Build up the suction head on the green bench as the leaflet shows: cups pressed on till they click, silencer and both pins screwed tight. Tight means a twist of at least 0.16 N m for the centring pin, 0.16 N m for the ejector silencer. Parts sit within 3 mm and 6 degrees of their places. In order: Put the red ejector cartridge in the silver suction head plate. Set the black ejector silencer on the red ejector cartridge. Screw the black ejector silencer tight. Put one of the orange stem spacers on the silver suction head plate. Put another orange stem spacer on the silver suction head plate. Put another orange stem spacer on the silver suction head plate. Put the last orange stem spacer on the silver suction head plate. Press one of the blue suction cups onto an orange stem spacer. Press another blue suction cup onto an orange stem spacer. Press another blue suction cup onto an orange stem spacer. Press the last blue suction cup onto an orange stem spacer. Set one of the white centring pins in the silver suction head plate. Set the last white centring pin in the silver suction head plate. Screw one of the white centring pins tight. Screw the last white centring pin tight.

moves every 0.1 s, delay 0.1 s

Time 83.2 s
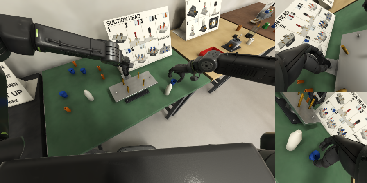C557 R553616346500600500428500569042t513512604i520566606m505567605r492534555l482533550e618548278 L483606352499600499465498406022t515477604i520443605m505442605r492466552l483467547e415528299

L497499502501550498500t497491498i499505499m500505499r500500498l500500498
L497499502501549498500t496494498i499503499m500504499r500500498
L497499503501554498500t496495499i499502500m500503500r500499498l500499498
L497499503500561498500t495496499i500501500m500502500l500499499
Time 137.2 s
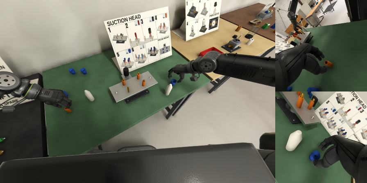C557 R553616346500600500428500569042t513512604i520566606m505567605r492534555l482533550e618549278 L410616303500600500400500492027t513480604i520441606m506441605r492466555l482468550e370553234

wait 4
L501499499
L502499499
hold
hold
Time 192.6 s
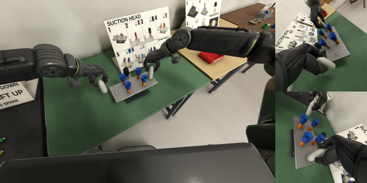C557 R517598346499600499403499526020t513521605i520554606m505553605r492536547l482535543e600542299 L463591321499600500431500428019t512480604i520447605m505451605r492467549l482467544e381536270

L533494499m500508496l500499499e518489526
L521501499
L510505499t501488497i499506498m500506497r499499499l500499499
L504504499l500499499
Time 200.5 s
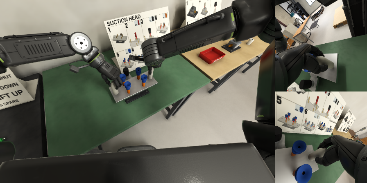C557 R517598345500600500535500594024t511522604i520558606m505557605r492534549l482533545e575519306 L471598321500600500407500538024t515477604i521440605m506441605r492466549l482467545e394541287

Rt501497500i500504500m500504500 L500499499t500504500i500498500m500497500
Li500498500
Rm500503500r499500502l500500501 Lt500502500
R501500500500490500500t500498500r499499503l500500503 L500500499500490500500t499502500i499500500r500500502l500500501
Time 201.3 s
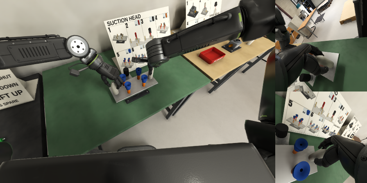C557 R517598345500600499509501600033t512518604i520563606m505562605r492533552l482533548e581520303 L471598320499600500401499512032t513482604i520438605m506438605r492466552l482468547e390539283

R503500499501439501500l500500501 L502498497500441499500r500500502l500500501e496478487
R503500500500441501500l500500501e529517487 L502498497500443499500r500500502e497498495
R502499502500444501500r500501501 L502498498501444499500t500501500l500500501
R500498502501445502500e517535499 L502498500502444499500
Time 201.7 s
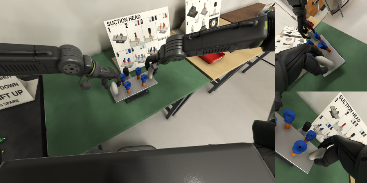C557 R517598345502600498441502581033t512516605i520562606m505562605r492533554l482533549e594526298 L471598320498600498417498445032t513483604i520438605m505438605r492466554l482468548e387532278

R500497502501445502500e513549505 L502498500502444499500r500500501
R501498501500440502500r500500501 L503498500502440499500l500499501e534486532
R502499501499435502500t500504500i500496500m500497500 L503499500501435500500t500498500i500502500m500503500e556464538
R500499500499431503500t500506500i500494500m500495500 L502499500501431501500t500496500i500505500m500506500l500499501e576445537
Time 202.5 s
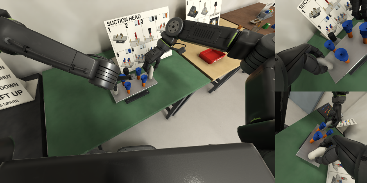C557 R517598346500600500411500454025t512522605i520561606m505559605r492534556l482533550e588547306 L472598320502600499542498409024t513479604i520443605m506442606r492466555l482467550e417515293

R501499498501538499500t501513496i499490498m500494498l501500498 L498498498500537501500t500495499i500502499m500505499r500500499l500500499
R501498498500559499500t501511497 L498499497499559500500t501491498i499504499m499507498r500500497l500500498e444511477
R501498497501567500500m500494498r500500498l501501498 L499499497500567500500t501489497l501500498e420540476
R500499498501566501500r500500498 L498499498501565500500i499505499m500507498l501500498e420554474
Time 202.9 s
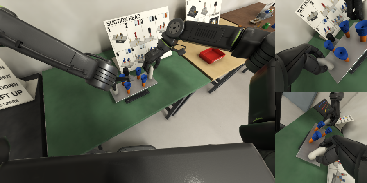C557 R517598346502600500401502487021t512526603i521560605m505558605r492534553l483533548e595541302 L472598320500600499509499400021t514477604i520444605m505443605r492466553l482467549e408512287

R499499497501562502500t502510497i498490498r500500498l500500498 L497499500501561500500t499490497i499507498m500509497r500500498l501500498e435551473
R499498497501558502500m500495499r500500498l500500498e501468490 L497500500501557500500r500500498l500500498e453539475
R499498497500554502500m500496499r500500498e498486497 L497500500500555499500t498491498r500500498l500500498
R499498497500553502500 L497500501500553499500m500508497r500500498l500500498e483512487
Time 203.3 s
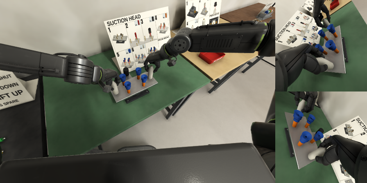C557 R518598346502600500413502550020t513525604i520559605m505557604r492534551l482533546e598531298 L472598320499600499448498415020t515476604i520444605m505443605r492466551l483467547e393525281

R498498498501554501500t502511497r500501498l500501498 L498499502501553498500e488524496
R498498499502555501500 L498499502501554498500t497491497r500499498l500499498e490537504
R497498500502558500500 L497499502500557498500
R497499500501562500500e452484522 L498499502499563498500
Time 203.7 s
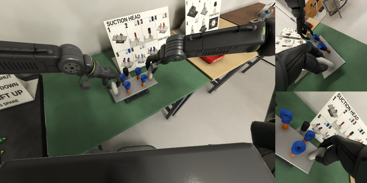C557 R517598345500600499459501591020t512525604i520559606m505557605r492534548l482534544e594530300 L471598320498600500408498462020t515477604i520444605m505444605r492466549l482467544e388531279

R497499500501560500500t502507498i499495499m500498499e442471519 L499499502499561498500t497494499i499505499m500505499
R498498500501547499500t501502500i500499500m500501500e448467511 L499499501499548497500t500499500i500502500m500501500l500500501
R499498500501521499500t501500500i500502500e467476503 L499499501500522498500t500501500i500501500m500499500r500500501
R500498500500485499500t501500500i500503500m500502500 L499500500500486499500t500502500i500500499
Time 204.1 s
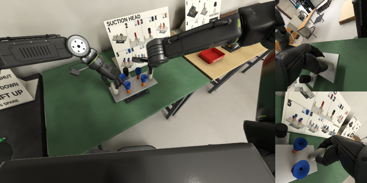C557 R517598345499600500529500596023t511522604i520558606m505557604r492534548l482534543e577521306 L471598321500600500405500531022t515477604i520442606m505443606r492466548l482466544e393541287

R500499499500457499500t502500499i500504500m500503500 L500500498500457500500t500503500i499500499m500498499
R501499498500442500500t502500499i500504500m500504500 L500500497500441500500t500504500i499500499e484477475
R502499498500438500500t501500499e550523482 L501499497500438500500i499500500m500498500
R503500499500439500500m500501500e544525483 L501498497500440499500e495475486
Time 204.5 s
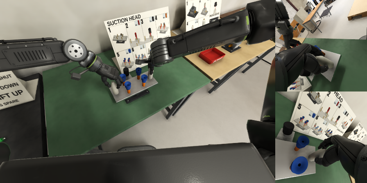C557 R517598345500600500493500600028t512520604i520561606m505560604r492534548l482534543e585521303 L471598321498600500400498495027t515479604i520439605m505440605r492466549l482466545e389538281

R503500499500441501500 L502498497500443498500m500499500e497497494
R502499501500442501500t500498501r500500502l500500501e521517492 L502498498501443498500
R500498502501443502500t500497501m500501501r500499503l500499503e517532498 L502498500502443499500e509511515
R499497502501443502500t500497501i500499500e512547505 L502497500502442499500t499501500m500499500r500501501l500501501e519503524
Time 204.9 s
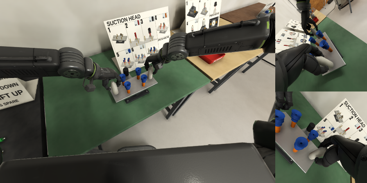C557 R518598345502600499430503572030t512520603i520563605m505561605r492534548l482534543e596527298 L471598320498600498426498433029t515481604i520439605m505439605r492466549l482466545e387534278

R501498501500439502500r499501504l500499504 L503498501502438499500e534487533
R501499501499434502500t500502500i500497500m500497500r500500505l500499504 L503498500501434500500t497499500i500502500m500502500r500500506l500501505e555466539
R500499500499430503500t500505500i500494500m500495500r500500504 L502499500501431501500t498497500i500504500m500504500e575448538
R498498499498432503500i500499500m500495500 L501499500501433502500t498497500i500504500e585441529
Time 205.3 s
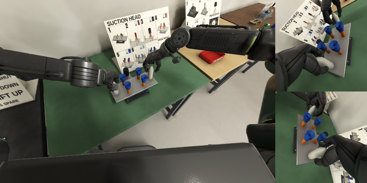C557 R518598346503600500401503510032t512518604i520562606m505562605r492534553l482533548e597542301 L472598320501600498488498401030t514482604i520440605m505439605r492467551l482467546e397530287

R498498498499447503500t501500500i500498500m500499500e463510522 L499498500502446502500t500497501i500503500m500504500e573449515
R499498498499468502500t501503499i499496499m500498499 L499498499502467502500t500498501i500502500e553461503
R500498497500505500500t501508498i499493499m500496498r500500498l501501498e502494499 L499498498501504501500t501500500i500501500m501500500e521469489
R500499498500537499500t501513496i499491498m500493497 L499498498500537501500t501494498i500502499m500502499r500500499l500500499
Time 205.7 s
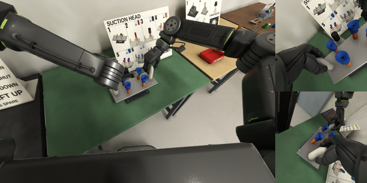C557 R517598346500600500416499446025t513522604i520561606m505559605r492534555l482532550e587546307 L472598320501600500551500414023t512479605i520444605m505443605r492466555l482467550e422510293

R501499498501559499500t501510497r500500497 L499499497499559501500t501488497i499505499m500505498r499500497l501500498e444513478
R501499498501567500500t501511497i499491498m500492498l500500498 L499499497500566501500t500487497i499506499m500506498e421541476
R500499498501566501500t502510498r500500498 L497499499501565500500t499488497i499508498m500508498l501499498e421550472
R499498498501562502500r500500498l500500498 L496499500501561500500r500500498l501500498e437544471
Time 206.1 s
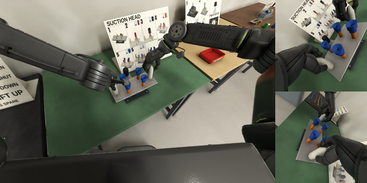C557 R518598346503600500400503507020t513526603i521559605m505557605r492534552l482533547e597539300 L472598320500600499489499401020t514476604i520444605m505442605r491466553l482467548e401518286

R500498497501558502500r500500498l500500498e502467489 L497500500501557500500r500500498l500500498e457529474
R499499497501553502500t500511497m500494498r500500498e500485496 L497500500500554499500t498489497r500500498l500500498
R499499497501551502500 L497500501500552499500r500500498l500500498e488503488
R498498498501551502500r500500498l500501498 L497500502501551499500e489518496
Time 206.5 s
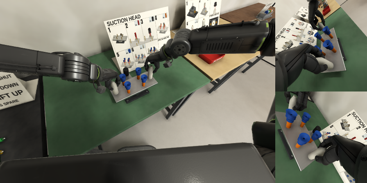C557 R518598345502600499422502563020t514525604i521559605m505557605r492534550l482533545e598531298 L472598320498600499435498424020t514476604i520445605m505443605r491466551l482467546e392524279

R498498499502552501500 L498500503501551498500r500499498l500499498e487540503
R497499499501553501500 L498500503500553498500e491550510
R497499500501558500500r500501499l500501499e458487521 L498500503499558498500t496489496i499507498r500499498
R497499500501561500500t501509498i499494499m500495499e444473520 L498499502499562498500t496492498i499506499m500505498
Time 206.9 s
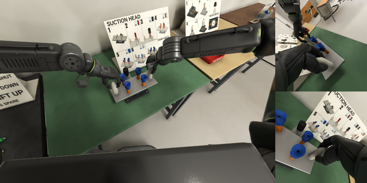C557 R517598345500600499479501598020t513525604i520558605m505557605r492534548l482534543e590529303 L471598320498600500402498482020t516476604i520444605m505443605r492465548l482466543e388537282

R498499500501551499500t501503499i500499499m500499499e445468514 L499499502499552498500t498498500i500502500m500502500r500500501
R498499500501535499500t501500500i500501500m500501500r500499501l500499501e456472507 L499499502499536498500t500501500i499500500m500499500l500500501
R499499500501519499500t502500500i500503500m500502500 L500499501500519498500t500502500i500500499
R500499499500508499500t502500500i500504500m500503500 L500500500500508499500t500502500i499500499m500499499
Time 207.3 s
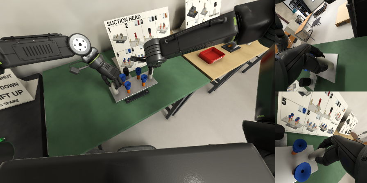C557 R517598345499600500531500595023t511522604i521558605m505557605r492534548l482535543e577522306 L471598321499600500406499534022t515477604i521442606m505442606r492465549l482466543e393541287

Rt502500500i500504500m500503500 Lt500503500i500500499m500498499
Rt502499499i500504500m500504500 Lt500504500i499498500m500496500
Rt502498499i500501500 Li500498500
R500499499
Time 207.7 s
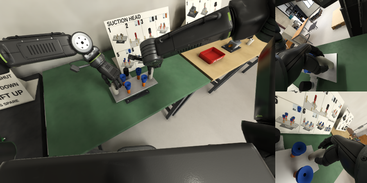C557 R517598345500600500537500593029t512520604i520562605m505560605r492533549l482534544e574520306 L471598321500600500408500540028t515480604i520440605m505439605r492465549l482466544e394542288

R500499499500488500500t500498500 L500499498500488500500i500499500
R501499499500466500500r500500502l501499503e528501490 L500499498500466501500
R501500498500447500500t499498501r500501504 L501499497500447501500t500501500r500501501
R502499497500439501500r500500504e552517481 L501499497500439500500i500501500
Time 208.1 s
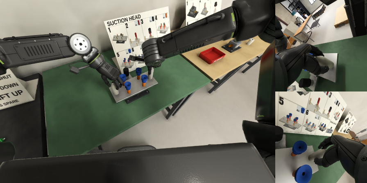C557 R517598345500600500524500597032t513518604i520563605m505562605r492533549l482534544e577520305 L471598321499600500404499527031t515482604i520438605m505437605r492465549l482466544e392541285

R502499497500438501500l500500503e551522481 L502499497501438499500
R503499499500439501500r499500502l500500503e542524484 L502499497501440499500e494483487
R502500500500440501500 L503498497500442499500e497501497
R501499502501441502500i499500500r500500502e521523493 L502498498501442498500t499500500r500500501l500500501
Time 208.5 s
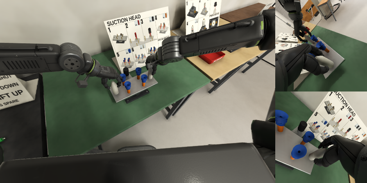C557 R517598345501600498455502589033t513517604i521563605m505562605r492533553l482533548e593525300 L471598320498600499410498457032t515482604i520439605m505437605r492466550l482466544e387533278

R500498502501443502500l500500501e518539499 L502498500502442498500t498501500i500499500r500500502
R500498502501442502500 L502498500502440499500l501502503e524498527
R501498501500437502500 L503498500501437500500r500500502l501502503e541478536
R501499501499433503500t500504500i500496500m500496500 L503498500501433500500t499496500i500505500m500505500r500500504l501501504e562458540
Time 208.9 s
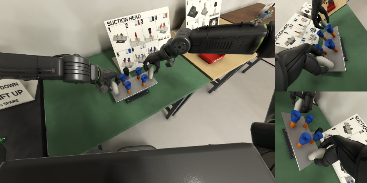C557 R518598345503600500409503541033t513517605i520563605m505562605r492533555l482533550e599535299 L472598320500600498457499410033t514483604i520438605m505437605r492466552l482466546e390535282

R499498500499430503500t500505500m500495500 L502499500501431501500e579442536
R498498499499436503500t500505500i500501500m500495500 L500499500502436502500m500505500e583441525
R498498498499451502500t500501500i500499500m500499500e465509521 L499498500502451503500t499497500i500503500m500501500e568453513
R499498497500478501500t500504499i500497499m500498499r500500499l500500499 L499497499501478503500t500499500i499501500m500502499e545462499
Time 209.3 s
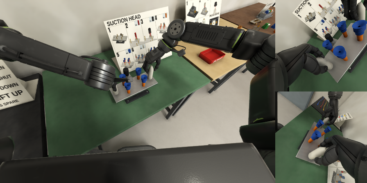C557 R517598346500600500410500457027t513522605i520562605m505559606r492533555l482533550e588547307 L472598320502600499540499408024t513479604i520443605m505441606r492466555l482467550e417516294

R500499497500515500500t501509497i500493499m500496498r500500498l500500498 L499498498500514502500t500494499i499503499m500504498r500500499l500500499e510472487
R500499497500545499500t501512496i499493498m500494497r500500497l501500498 L498499498500544501500t501489498i499505499m500506498r500500497l500500498
R501499498500563499500t501510497i499494499m500494498l501500498 L498499497500562500500t501488497e439516476
R500499498501568500500t502510498i499493499m500492498r500500498l501500498 L498499497500567500500t500488497i500505499m500505499l501500498e421541474
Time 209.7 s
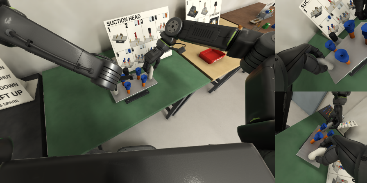C557 R517598346501600500406501465021t512525603i520560605m505558605r492533553l482533548e590545305 L472598320500600500532499405022t514478604i520445605m505443605r492466554l482467549e419509291

R499498498501565501500i499492499r500500498l500500498 L497499498501565500500m499506498r500500498l501499498e424553472
R499498497501561502500m500493498r500500498l500500498 L497499500501561500500t499490497i499506498r500500498e440547472
R499499497501556503500t501511497r500500498l500500498e494456491 L497500500501557500500r500500498l500500498e459532475
R499499497501553502500i499494499r500500498 L497500500500554499500
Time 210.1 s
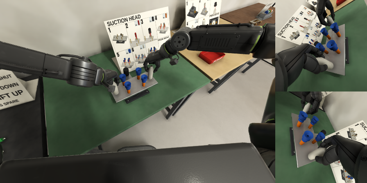C557 R518598346502600499412502548021t513525604i520559605m505556605r492533550l482533546e598531298 L472598320499600499450498413020t514476604i520444605m505443605r492466551l483467546e393525281

R499499497500552502500 L497499501500553499500t498491497r500500498l500500498e486513490
R498498498501553501500 L498499503501552498500e489529499
R498498499501554501500r499501499l500501499 L498499503501553498500
R497499500501557500500e465494519 L498499502500557498500t497488497i499508498m501508498r500499498l500499499
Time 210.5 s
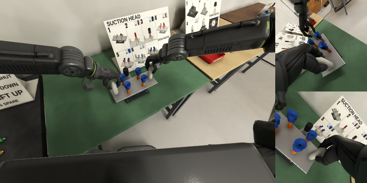C557 R517598345500600499456501590021t513525604i520559605m505557605r492533549l482533545e592525300 L471598320498600500409498458020t515477604i520444605m505443605r492466549l482467544e388532279

R497499500501563500500e451488522 L499499502499563498500
R497499500501558499500t501506498i500497499m500497499e445479518 L499499502499558498500t498495499i499505499m500504499r500500499
R498499500501544499500t500501500i500501500m500501500r501499500l500499501e451477510 L500499501499544497500t500501500i500501500m499500500r500501501l500501501
R499499499501514499500t501500500i500502500m500502500 L500499501500515498500i500499500m499499500
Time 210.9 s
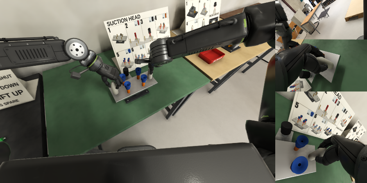C557 R517598345499600499515501599021t512524604i520558605m505556605r491534548l482534544e580522305 L471598321498600500402498517020t515476604i520443605m506443605r492466548l482466543e391539285

R500499499500478499500t502500500i500503500m500502500 L500499499500479499500t500502500
R501499498500452500500t502500500i500504500m500503500e542511487 L500499498500452501500t500502500i499499500m500498500
R502499498500440500500t502499499i500504500m500503500e555524484 L500499498500440501500t500503500i499499500m500498500
R502499499500438500500i500502500 L501499498500439500500t500503500i499499499m500497499
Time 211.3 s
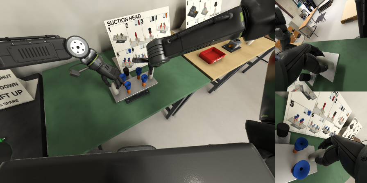C557 R517598345500600499507500600027t512521604i520561605m505559605r492533548l482533545e581519303 L471598321499600500400499510025t516478604i521440606m505440606r492467549l482467544e390539283

R502500499500440500500t500499500e542526485 L502499497500441498500m500498499e495481487
R502500500500442501500t500497500i500499500m500501500r499500503l500500501 L502499496501443498500m500500499e496500495
R501499501500443502500t500497501l500500503e522525493 L502498497501443498500t499501500r500500501l500500501e501510505
R500498502501444502500r499501504e516538500 L502497500502443499500t498502500m500500501r500500503
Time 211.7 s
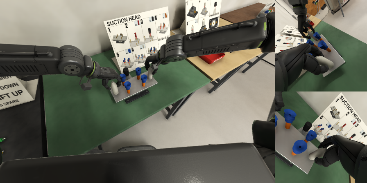C557 R517599345502600499440502580030t512520604i520563605m505561605r492533549l482533545e595527298 L471599320498600498418498443029t515481604i520439605m505438605r492467549l482467544e387532278

R500498502501443502500t500498500r500501503l501499502 L502497501502441499500l500500501
R501499501500438502500t500499500r500501503l501499502 L503498501502437500500i500499501r500500503l500500501e541482536
R501499500499433503500t500504500i500497500m500497500r500500503l500500503 L503499500501433500500t499497501i500502501m501503500r500500504l500500505e561460539
R499498500498430503500i500496500m500496500l500501502 L502499500501431501500t499496501i500504501m501505500e580442536
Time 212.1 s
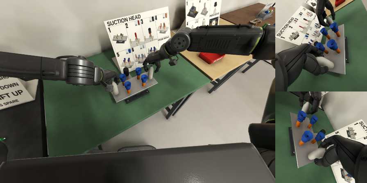C557 R518599346503600500401503516032t512517604i520562605m505562605r492534554l482532549e597542301 L472598320501600498482498402032t514482604i520438605m505438605r492467553l482467546e398529288

R498497499498434503500t500504500i500501500m500496500 L500499499501435502500t499496500i500506500m500505500e584441525
R498498499499450502500t500499500i500499500m500501500 L499498499502450503500t500497499i500503499m500502499e570453513
R499498498500475502500t500503499i499497499m500499499r500500499l500500499e480500511 L499498499502474502500t500493498i500503499m500504498r500499499l501500499e548463500
R500499497500512500500t501509498i499494499m500496499r500500498l500500498 L499498498501511501500t501488497i499505499m500506498r500500497l501500498e513473488
